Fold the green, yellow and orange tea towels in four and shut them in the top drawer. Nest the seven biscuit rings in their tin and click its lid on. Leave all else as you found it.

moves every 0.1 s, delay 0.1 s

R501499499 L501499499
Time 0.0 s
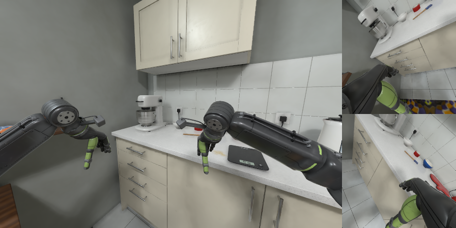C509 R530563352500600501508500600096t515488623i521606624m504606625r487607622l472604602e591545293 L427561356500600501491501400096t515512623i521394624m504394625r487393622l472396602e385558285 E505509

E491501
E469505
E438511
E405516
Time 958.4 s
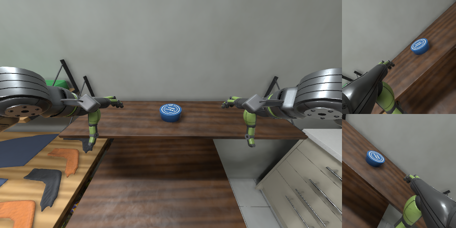C535 R554564324498599517488483598096t516463606i521630607m504631608r487631605l469625583e626544263 L446564325502599517483517403096t515536606i521370607m504370608r487369604l469375583e375553269 E500535

L500499499
hold
hold
R500499498501500500500
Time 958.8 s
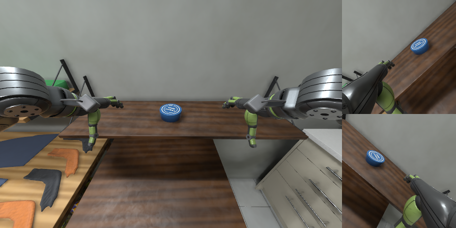C535 R554564324498599517487483598096t516463606i521630607m504631608r487631605l469625583e626544262 L447564325502599517483517403096t515536606i521370607m504370608r487369604l469375583e375553269 E500535

hold
R500499499
hold
hold
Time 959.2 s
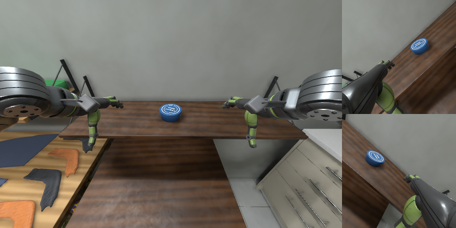C535 R554564324498598517487482598096t516463606i521630607m504631608r487631605l469625583e627544262 L447564325502599517483517403096t515536606i521370607m504370608r487369604l469375583e375553269 E500535

hold
hold
hold
hold
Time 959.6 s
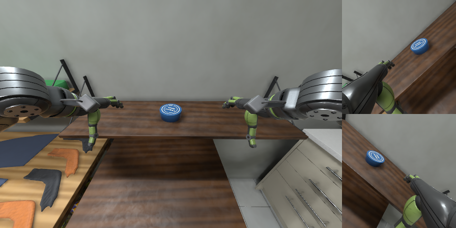C535 R554564324498598517487483598096t516463606i521630607m504631608r487631605l469625583e626544262 L447564325502599517483517403096t515536606i521370607m504370608r487369604l469375583e375553269 E500535

hold
hold
hold
hold
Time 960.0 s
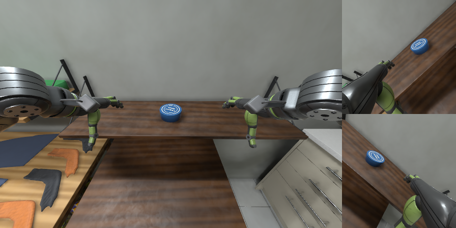C535 R554564324498598517487483598096t516463606i521630607m504631608r487631605l469625583e626544262 L447564325502599517483517403096t515536606i521370607m504370608r487369604l469375583e375553269 E500535

done
